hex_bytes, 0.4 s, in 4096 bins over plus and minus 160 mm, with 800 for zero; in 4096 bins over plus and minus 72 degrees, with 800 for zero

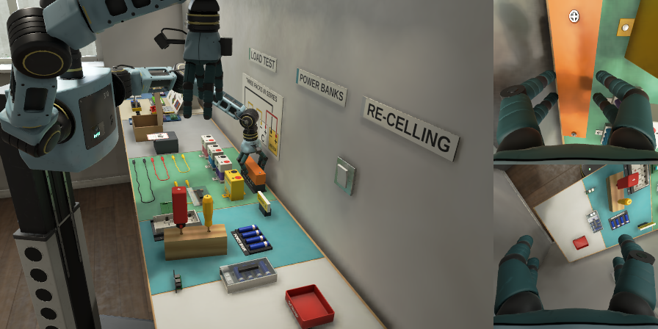R -77 206 728, 0 100 0, 10 0 100, 112, tips 19 -66 131, 19 66 131, -19 66 131, -19 -66 131. L 45 689 1451, 10 99 3, -94 10 -34, 53, tips 19 35 131, 19 -35 131, -19 -35 131, -19 35 131. Base. Camera 762, 1 42 91, 100 -3 0

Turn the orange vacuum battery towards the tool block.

800800800800800800000800800800800800800800800800800800800800800800800800800A0F8007A480080085C80080085C8008007A4800800800800
